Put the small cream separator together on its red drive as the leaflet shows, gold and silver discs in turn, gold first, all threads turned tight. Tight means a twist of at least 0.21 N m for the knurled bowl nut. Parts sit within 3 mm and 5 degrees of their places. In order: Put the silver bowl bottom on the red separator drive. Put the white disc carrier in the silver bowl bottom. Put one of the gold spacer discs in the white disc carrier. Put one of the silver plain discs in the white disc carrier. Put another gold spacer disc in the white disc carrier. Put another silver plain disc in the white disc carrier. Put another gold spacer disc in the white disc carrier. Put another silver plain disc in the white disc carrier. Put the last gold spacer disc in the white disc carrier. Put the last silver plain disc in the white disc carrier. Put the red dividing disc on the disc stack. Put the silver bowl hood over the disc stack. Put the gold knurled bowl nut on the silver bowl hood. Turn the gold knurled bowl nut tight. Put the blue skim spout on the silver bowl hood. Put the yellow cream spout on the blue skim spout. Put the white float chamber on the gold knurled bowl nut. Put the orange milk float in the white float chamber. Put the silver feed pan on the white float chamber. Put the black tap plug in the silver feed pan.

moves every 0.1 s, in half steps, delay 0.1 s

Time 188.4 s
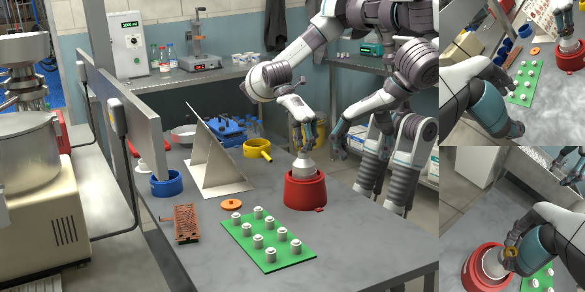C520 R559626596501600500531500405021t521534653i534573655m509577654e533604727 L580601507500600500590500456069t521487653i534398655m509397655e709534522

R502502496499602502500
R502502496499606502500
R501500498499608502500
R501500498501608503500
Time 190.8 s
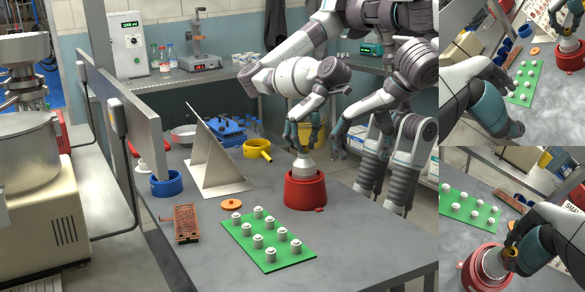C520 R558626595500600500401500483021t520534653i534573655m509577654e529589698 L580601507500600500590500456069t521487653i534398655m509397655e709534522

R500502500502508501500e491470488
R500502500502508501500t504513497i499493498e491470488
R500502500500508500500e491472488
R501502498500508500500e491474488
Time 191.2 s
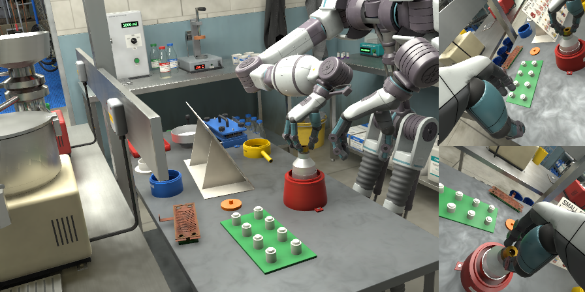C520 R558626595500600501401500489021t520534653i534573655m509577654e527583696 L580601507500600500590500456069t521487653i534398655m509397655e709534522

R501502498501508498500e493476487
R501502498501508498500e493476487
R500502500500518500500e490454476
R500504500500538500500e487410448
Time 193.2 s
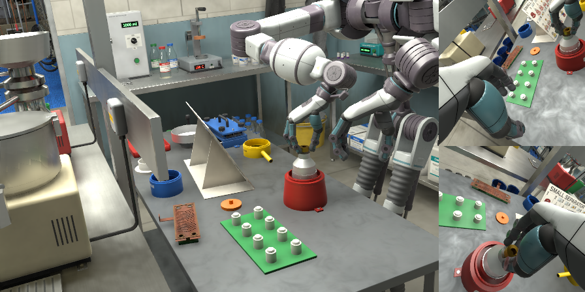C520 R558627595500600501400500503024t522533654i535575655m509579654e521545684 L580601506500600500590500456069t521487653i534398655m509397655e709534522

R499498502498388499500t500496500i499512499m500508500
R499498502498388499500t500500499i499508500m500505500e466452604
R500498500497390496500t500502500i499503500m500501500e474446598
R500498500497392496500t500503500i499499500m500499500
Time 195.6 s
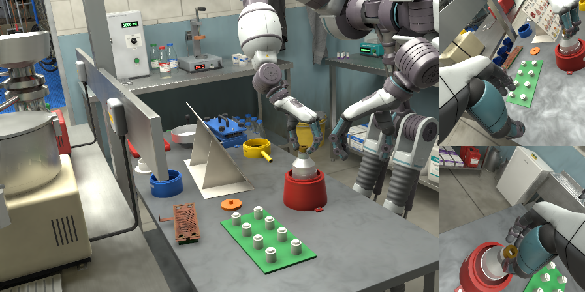C520 R559626595501600498579498439034t522531653i534585655m509585654e535484677 L580601507500600500590500456069t521487653i534398655m509397655e709534522

R498502499500394500500e468594487
R498502499500392500500e470610484
R500500496502390501500e479616480
R500500496501390503500e488618471
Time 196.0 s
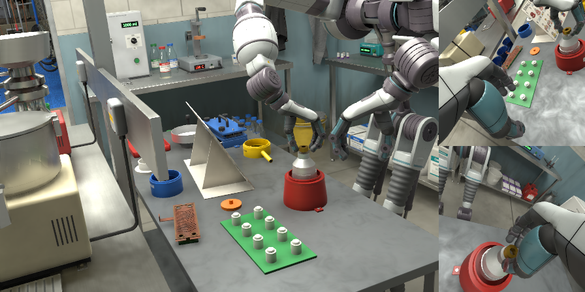C520 R559627596502600499600498508034t522531653i534585655m509585654e529502675 L580601507500600500590500456069t521487653i534398655m509397655e709534522

R504502497500390500500e497618469
R504500497500390500500e505612471
R504500497499388502500e512606474
R504502497501398503500e512596482
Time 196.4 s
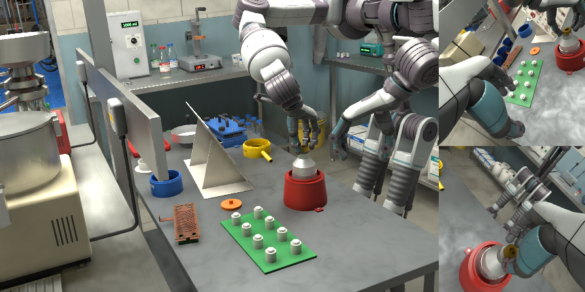C520 R558626596503600500564499577034t522531653i534585655m509585654e527526670 L580601507500600500590500456069t521487653i534398655m509397655e709534522

R505500496501438503500e508560489
hold
hold
hold
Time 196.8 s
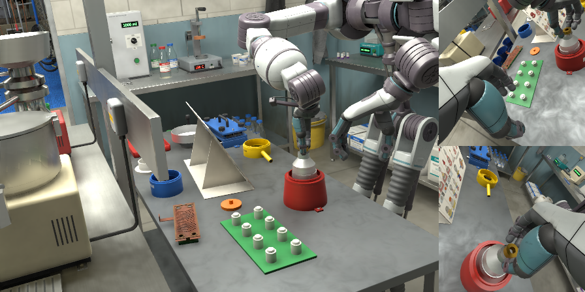C520 R558626596501600500521499598034t522531653i534585655m509585654e529539668 L580601507500600500590500456069t521487653i534398655m509397655e709534522

hold
hold
hold
R503500499
hold
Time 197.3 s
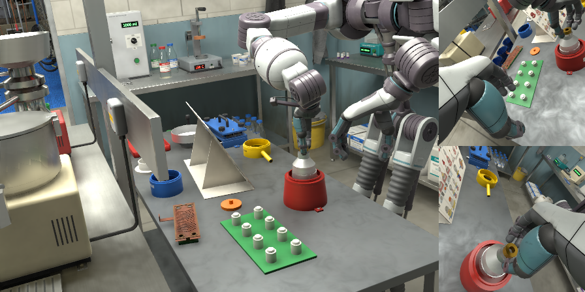C520 R559627596501600501521499598034t522531653i534585655m509585654e529539668 L580601507500600500590500456069t521487653i534398655m509397655e709534522

hold
hold
R502502501t500504500i500496500m500496500e498510504
Rt500505500i500495500m500495500e497520505
R502502501500502500500t500505500i500495500m500495500e498526508
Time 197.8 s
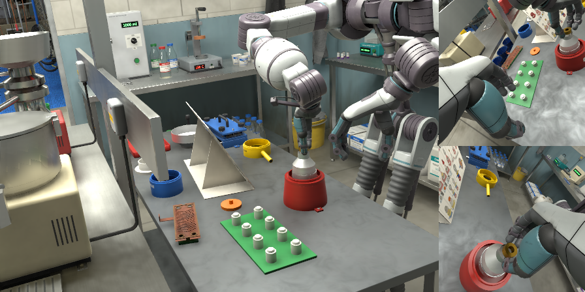C520 R559627596501600501521499598030t522533653i534583655m509583655e529539668 L580601507500600500590500456069t521487653i534398655m509397655e709534522

Rt499505500i500495500m500495500e499520506
R500500500500502500500t499500500i499500500m500495500
R500502500m500495500e499490497
R498500499500502500500m500495500e500484496
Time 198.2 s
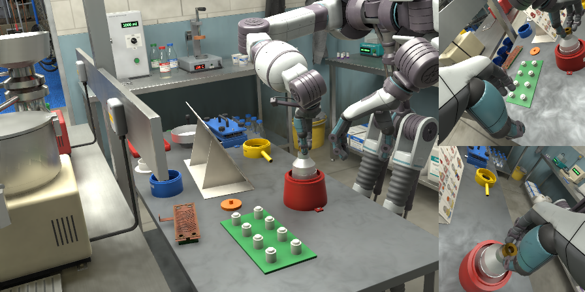C520 R559627596501600501523499597024t521535654i534581655m509577655e529544669 L580601507500600500590500456069t521487653i534398655m509397655e709534522

Rt500502500i500498500m500499500
R501500498500502500500t501506499i500497499m500499499
R500500500500510500500t501507498i500496499
R500500500500546500500m500498498
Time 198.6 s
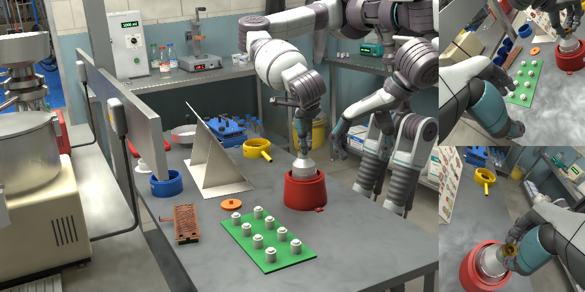C520 R559627596501600501524499597022t521536654i533581655m509576655e529542668 L580601507500600500590500456069t521487653i534398655m509397655e709534522

R500500500500584500500t501506499i500496499m500497499
R499500502501606498500t501507499i499495499
R499498502499610497500t501508498
R499498502499610497500t502510498i499495499m500498499
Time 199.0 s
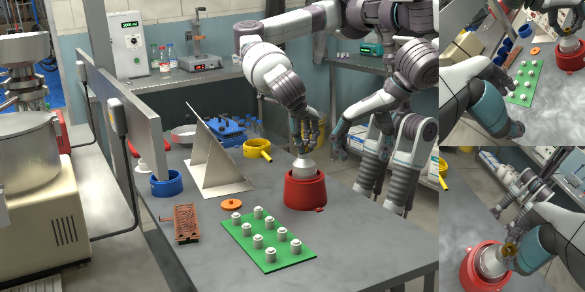C520 R559627595501600501575499566020t520537653i534580655m509574654e524546676 L580601507500600500590500456069t521487653i534398655m509397655e709534522

R501498503499612497500t503511497
R501498503499612497500e460500612
R503498504499610497500
R504498502496604498500
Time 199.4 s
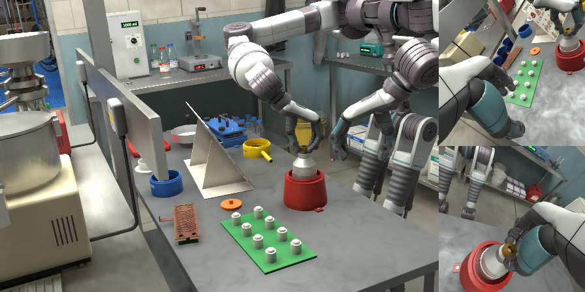C520 R559627595500600501600500493020t520537653i534580655m509574654e516548696 L580601507500600500590500456069t521487653i534398655m509397655e709534522

R505498503496598498500
R506498501497584496500
R506498501497568496500
R506500501498558499500
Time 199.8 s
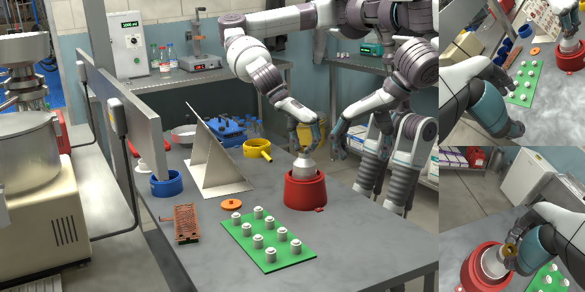C520 R559627596501600500574500433020t520537653i534579655m509574653e511541713 L580601507500600500590500456069t521487653i534398655m509397655e709534522

R506500501498554499500
R514498496498542499500e511390472
R515500497498528499500e528350436
R511500501498518499500t505511498i499495499e549330410
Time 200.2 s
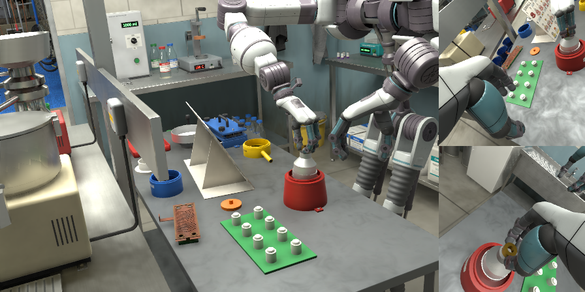C520 R560627595501600499547499412020t520537653i534580655m509574654e511524713 L580601507500600500590500456069t521487653i534398655m509397655e709534522

R505502503501516498500e565342401
R496502503502518501500
R495502502502518501500
R493502501499516502500t503509498i499492498
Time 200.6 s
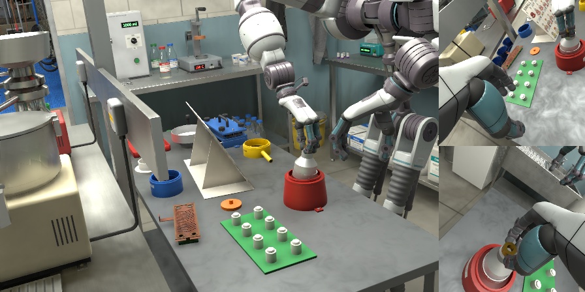C520 R560627595501600499536499407019t521538653i534581655m509574654e524491693 L580601507500600500590500456069t521487653i534398655m509397655e709534522

R496502503500516500500e552450446
R496500503502516501500
R500502500500516500500e534472466
R501502498499516502500e518484483
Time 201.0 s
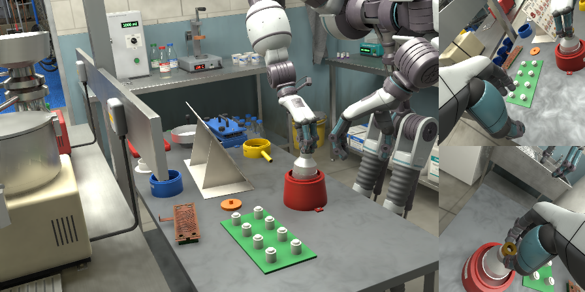C520 R559627596501600499525499403019t521538653i534581655m509574654e536479682 L580601507500600500590500456069t521487653i534398655m509397655e709534522

R500502500499516502500t503508498i499493498m500499500e508492493
R500500500502516501500t503509498m500498500e508494493
R500502500500520500500t503508498m500499500e510494490
R500502500500530500500t503509498m500498500e519488481
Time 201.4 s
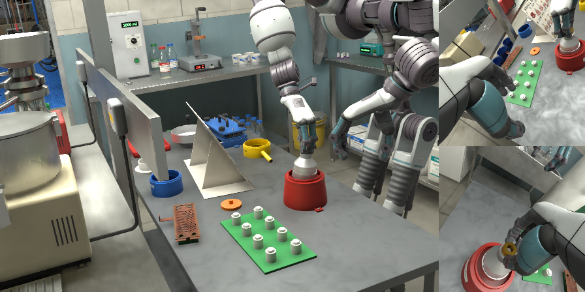C520 R559627595501600499513499401019t521538653i534580655m509574654e538477679 L580601507500600500590500456069t521487653i534398655m509397655e709534522

R500502500502540501500m500498499e529482472
R502502501502546501500t503510498e534482466
R503502499502548501500i499493498e540482460
R501500498500556500500e540484460
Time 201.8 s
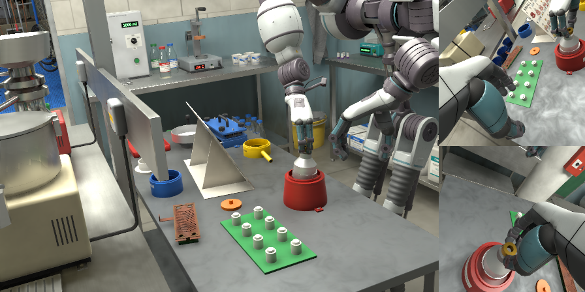C520 R559627596501600499483500401019t521537653i534580655m509574654e543474675 L580601507500600500590500456069t521487653i534398655m509397655e709534522

R501502498500568500500e528496465
R500500500501578503500e509514475
R501500498501588503500e480544487
R501500498502594501500e449578502
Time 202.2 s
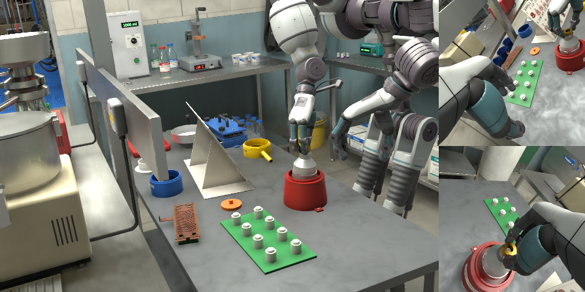C520 R559627595500600499438500422019t521537653i534580655m509574654e548473668 L580601507500600500590500456069t521487653i534398655m509397655e709534522

R501500498500598500500e428614511
R501500498502598501500e423642513
R501500498502596501500e432662508
R501500498502592501500e446670507
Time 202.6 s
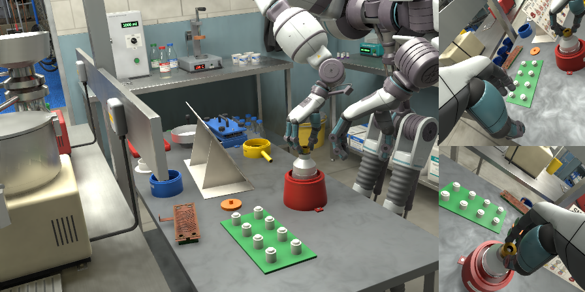C520 R559627596501600500402501481019t521537653i534580655m509574654e535495670 L580601507500600500590500456069t521487653i534398655m509397655e709534522

R500500496499586502500e465670506
R499500497499560502500e482622504
hold
R499500497500506500500
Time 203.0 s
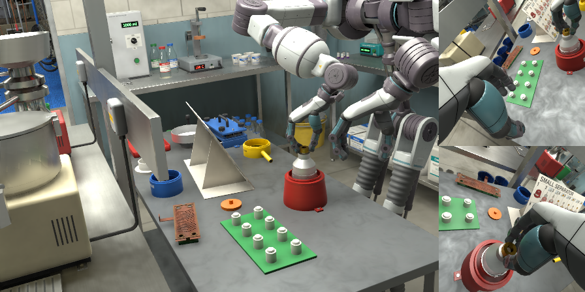C520 R559627596501600501405500531019t521537653i534580655m509574654e526526672 L580601507500600500590500456069t521487653i534398655m509397655e709534522

R499498497500502500500t503509498m500499500
Rt503507498i499494498m500501500
Rt503506498i499495498
Rt501502500i499498500m500499500e498512504
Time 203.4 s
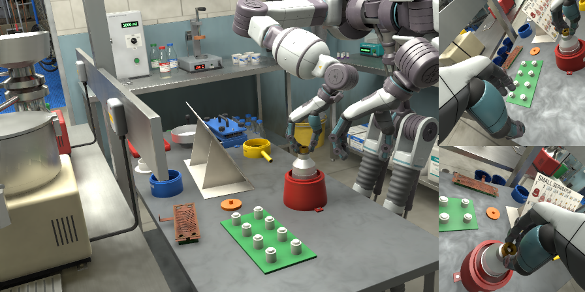C520 R559627596500600501405500532020t521537653i534580655m509575654e526527672 L580601507500600500590500456069t521487653i534398655m509397655e709534522

R501500498500498500500t500500501i500500501m500499500e495522509
Rt500499500m500500499e494526511
R500500500500496500500i500500499m500501500e492524511
R498500499498462499500t500499499i500501499m500502500e485496524
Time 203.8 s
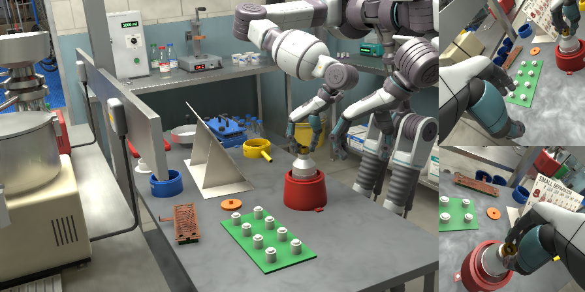C520 R559627596500600501405500531022t521536654i534582656m509575654e526531673 L580601507500600500590500456069t521487653i534398655m509397655e709534522

R500502500498420499500t500498499i500503499m500503500
R500498500497396501500t500494500i500506500m500509501e472440564
R501500503498392499500t500495500m500511500e470440577
R499498502498390499500t500497500i500502500m500510500e467444589
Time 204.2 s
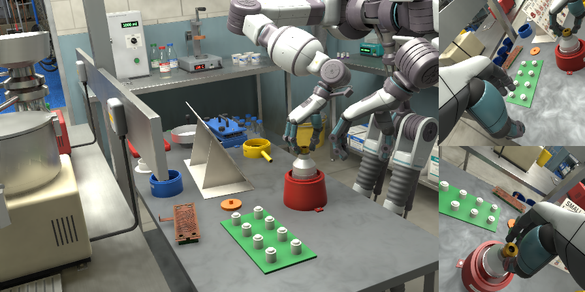C520 R559627595499600501403500474031t521532653i534586655m509581654e521526681 L580601507500600500590500456069t521487653i534398655m509397655e709534522

R499502502498390499500i500498500m500504500e468454596
R499500502498390499500m500499501e475456591
R499498502497392496500e486450576
R499500502497404496500
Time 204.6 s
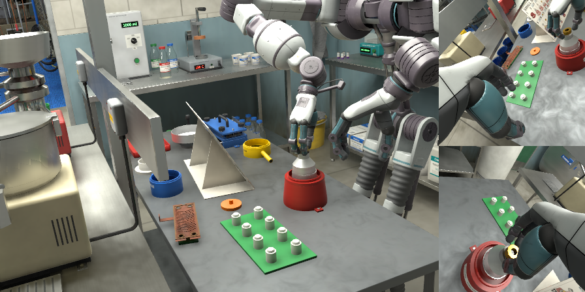C520 R559627595498600501451500413035t521530653i534585655m509586654e516514698 L580601507500600500590500456069t521487653i534398655m509397655e709534522

R500498500497416496500e513432514
R500500500499424497500e535406469
R499498497499424497500
R499502497500422496500
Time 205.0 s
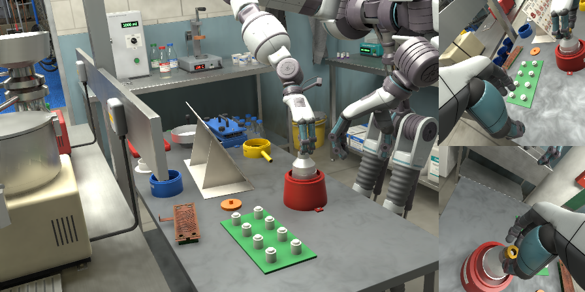C520 R559627596499600499510499400035t521530653i534585655m509585655e519499701 L580601507500600500590500456069t521487653i534398655m509397655e709534522

R496498495499420497500e581412396
R496496498501412498500e560460414
R498500504503404499500t500501500e527508442
R494500503503400499500e499544465
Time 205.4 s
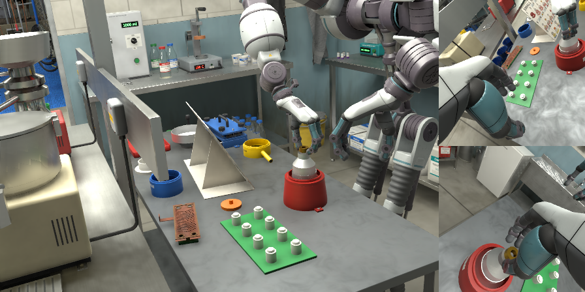C520 R560627595500600498566498425035t521530653i534585655m509585655e532484683 L581601507500600500590500456069t521487653i534398655m509397655e709534522

R495504502503398499500e477576479
R497504501503394499500t500502500e468598483
R498502499502392501500e471612482
R499502497502390501500e479620475
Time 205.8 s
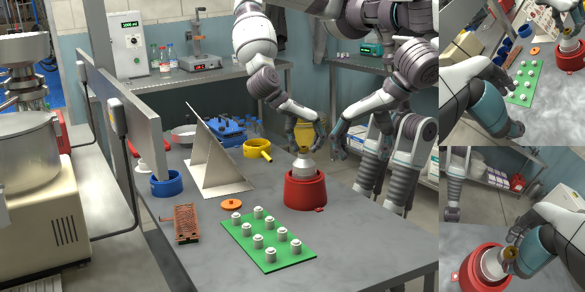C520 R559627596502600498600498491035t521530653i534585655m509585655e529497679 L580601507500600500590500456069t521487653i534398655m509397655e709534522

R497500496501390503500e492622468
R499502497501390503500e501624464
R499500497501390503500e510616465
R501502498503390504500t500499500e516612466
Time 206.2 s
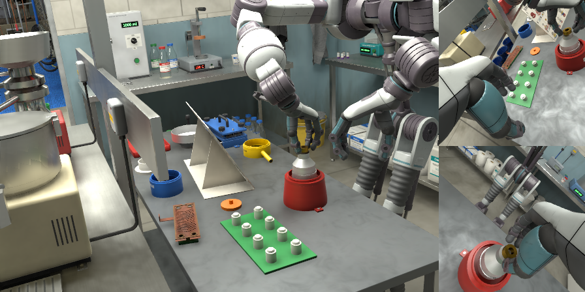C520 R559627596503600498576499565034t521531653i534585655m509585655e526522674 L580601507500600500590500456069t521487653i534398655m509397655e709534522

R502502496503392504500e518606471
R502500496501422503500e515574481
R501502498501466503500
hold
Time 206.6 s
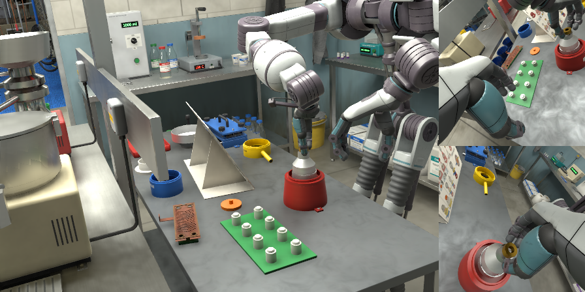C520 R559627596503600500522499598035t521530653i534585655m509585655e528542669 L580601507500600500590500456069t521487653i534398655m509397655e709534522

hold
R502502501502500501500
hold
hold
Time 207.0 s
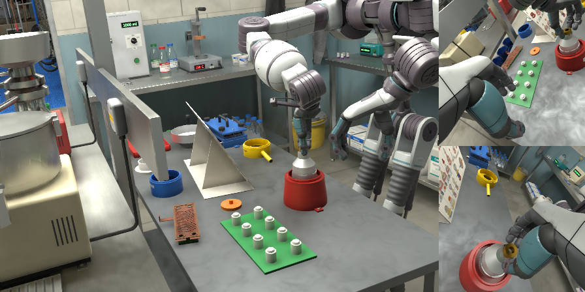C520 R559627596502600501521499598035t521530653i534585655m509585655e529543669 L580601507500600500590500456069t521487653i534398655m509397655e709534522

Re502470492
Re507442483
Re511430479
Re516434479
